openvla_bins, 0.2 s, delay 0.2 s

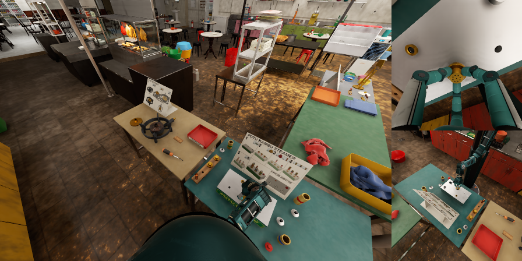R 301 403 798, -1 70 71, -20 70 -69, 25, tips 0 -20 152, 17 10 151, -19 11 152. Base. Camera 971, 0 -69 -72

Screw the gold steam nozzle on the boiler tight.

128 128 128 127 131 132 17 128 128 128 128 128 128 128 128 128 128 128 128
